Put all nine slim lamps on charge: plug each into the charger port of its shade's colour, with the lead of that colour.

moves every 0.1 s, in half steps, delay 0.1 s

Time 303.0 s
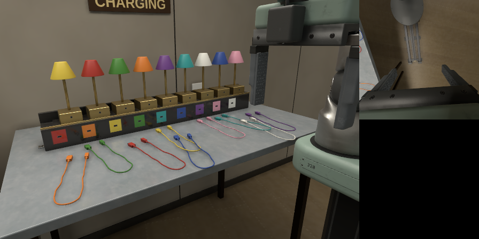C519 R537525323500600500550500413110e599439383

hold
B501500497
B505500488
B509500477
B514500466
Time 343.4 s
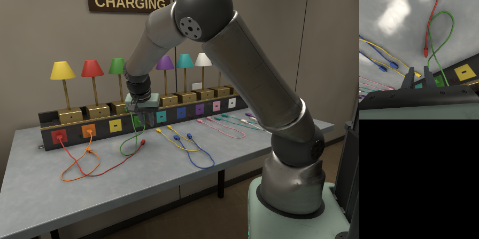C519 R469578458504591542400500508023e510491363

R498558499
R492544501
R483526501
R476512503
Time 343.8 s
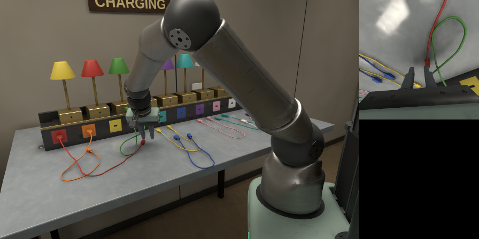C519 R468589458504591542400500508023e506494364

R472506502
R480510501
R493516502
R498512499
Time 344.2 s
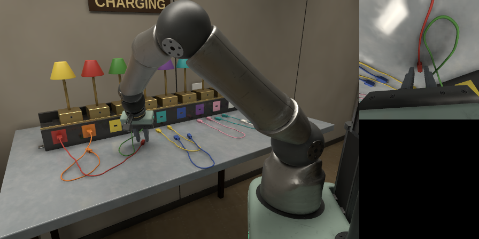C519 R463592459504591542400500508023e502498365

hold
R500502500
R500500500500500500477
R500500500
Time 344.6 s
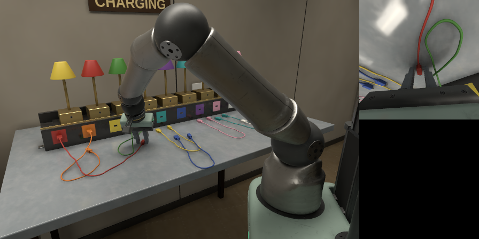C519 R463593459504591542400500508023e502498365

hold
hold
R502498501
R511494499
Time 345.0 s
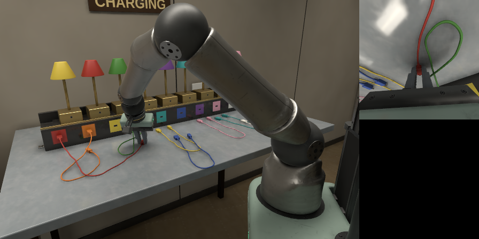C519 R463593459504591542400500508012e502498365

R521490497
R525488487
R525486477
R514474457e528486458
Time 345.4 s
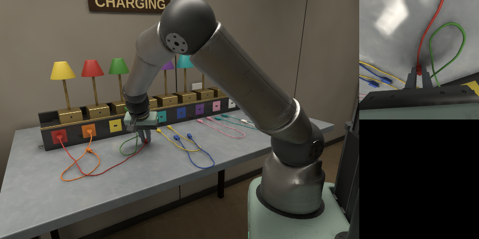C519 R468590456503591542400500508012e506494363

R501462445e533488447
R493436459500498500500e537482461
R488414489500496500500e536474486
R464420511500488500500
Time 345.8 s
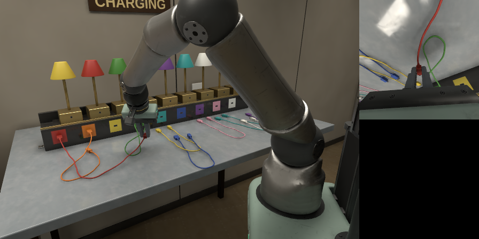C519 R467577448503591542400500507012e514490355

R438440522500478500500
R428466527501472498500
R428482527500466500500
R421492529500464500500
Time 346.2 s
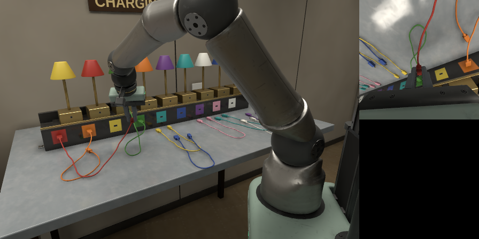C519 R454568453496591542401501489012e513489361

R416492532500464503500
R411494531500464503500
R417494531500464500500
R434496524500470500500
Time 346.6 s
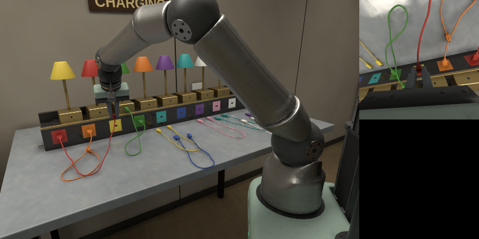C519 R433566460484591539409501460012e506492376

R453498517500478503500
R469502518500488503500e483516522
R476508521500496500500
R487504515
